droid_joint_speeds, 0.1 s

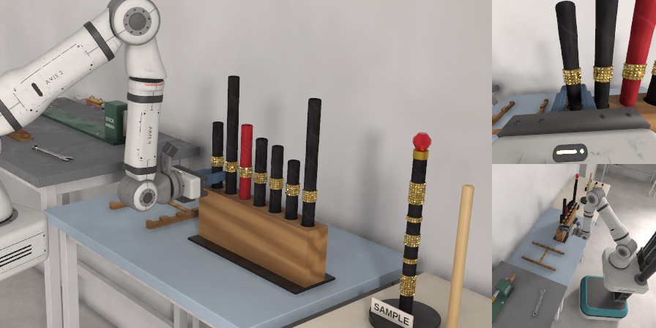R joints 39 49 136 -21 -95 -2, 533 -274 161, 95 -30 0, -30 -95 0, 24. Torso joints 488. Camera -929 -1235 720, 82 50 -29, 53 -85 3

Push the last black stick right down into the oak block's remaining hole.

[0.01, -0.03, 0.02, -0.01, 0.04, 0.04, 0.66, -0.001]
